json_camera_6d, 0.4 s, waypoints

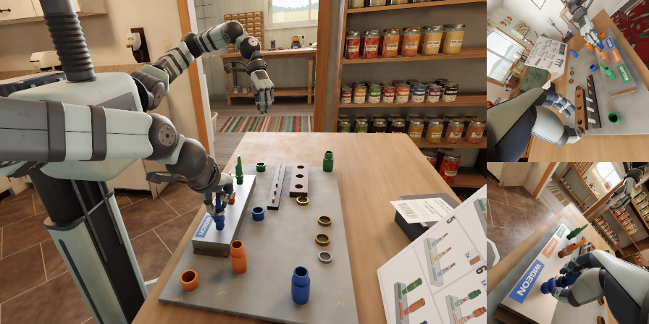R -59 104 611, 5 88 48, 39 -46 80, 23, tips 13 21 105, 20 56 106, 6 57 105, -9 35 52. L 59 -173 870, 8 89 45, -36 -39 84, 27, tips 12 -19 105, 20 -59 105, 5 -59 105, -8 -34 56. Base. Camera 460, -8 -89 -45
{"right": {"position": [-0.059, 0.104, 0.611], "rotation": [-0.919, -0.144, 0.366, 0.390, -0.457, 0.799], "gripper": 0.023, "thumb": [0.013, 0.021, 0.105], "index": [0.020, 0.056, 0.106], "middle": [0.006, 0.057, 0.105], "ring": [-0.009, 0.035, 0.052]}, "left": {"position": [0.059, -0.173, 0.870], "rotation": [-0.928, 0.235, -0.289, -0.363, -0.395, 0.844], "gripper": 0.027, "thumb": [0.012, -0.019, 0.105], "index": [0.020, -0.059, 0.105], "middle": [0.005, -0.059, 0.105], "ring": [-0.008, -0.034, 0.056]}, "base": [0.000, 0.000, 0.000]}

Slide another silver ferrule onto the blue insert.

{"right": {"position": [-0.058, 0.115, 0.617], "rotation": [-0.920, -0.143, 0.366, 0.389, -0.458, 0.799], "gripper": 0.008, "thumb": [0.013, 0.026, 0.104], "index": [0.020, 0.053, 0.106], "middle": [0.005, 0.054, 0.105], "ring": [-0.009, 0.034, 0.052]}, "left": {"position": [0.059, -0.173, 0.869], "rotation": [-0.928, 0.235, -0.289, -0.363, -0.394, 0.844], "gripper": 0.027, "thumb": [0.012, -0.019, 0.105], "index": [0.020, -0.058, 0.105], "middle": [0.005, -0.058, 0.105], "ring": [-0.008, -0.034, 0.055]}, "base": [0.001, 0.000, 0.000]}
